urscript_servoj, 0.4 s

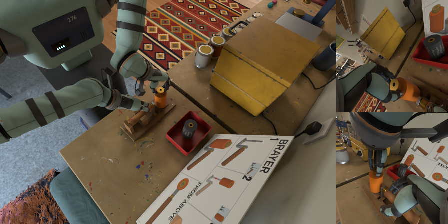R joints 96 51 -87 118 -131 45 -98, 435 40 100, -27 47 -84, 92 38 -9, 39, tips 13 13 105, 18 65 105, 4 66 105. L joints 144 28 -135 109 137 -80 173, 455 128 119, -1 0 -100, -29 -96 0, 24, tips 13 -21 104, 18 -58 106, 3 -56 105. Torso joints 221. Base. Camera 735 -135 644, -32 36 -88, 70 71 4
servoj([1.6704, 0.8841, -1.5162, 2.0607, -2.2897, 0.7918, -1.7116]) # right
rq_move(130) # right
set_thumb([0.013, 0.013, 0.105]) # right
set_index([0.018, 0.065, 0.105]) # right
set_middle([0.004, 0.066, 0.105]) # right
servoj([2.5064, 0.4971, -2.3546, 1.8961, 2.3845, -1.3910, 3.0180]) # left
rq_move(179) # left
set_thumb([0.013, -0.021, 0.104]) # left
set_index([0.018, -0.058, 0.106]) # left
set_middle([0.003, -0.056, 0.105]) # left
set_torso([0.221])
set_base([0.000, 0.000, 0.0000])

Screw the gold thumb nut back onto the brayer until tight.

servoj([1.6713, 0.8836, -1.5155, 2.0619, -2.2919, 0.7937, -1.7096]) # right
rq_move(131) # right
servoj([2.5113, 0.6138, -2.3217, 2.0779, 1.9832, -1.2657, 2.8548]) # left
rq_move(235) # left
set_thumb([0.013, -0.029, 0.102]) # left
set_index([0.017, -0.050, 0.104]) # left
set_middle([0.003, -0.053, 0.104]) # left
set_base([0.000, 0.000, -0.0004])
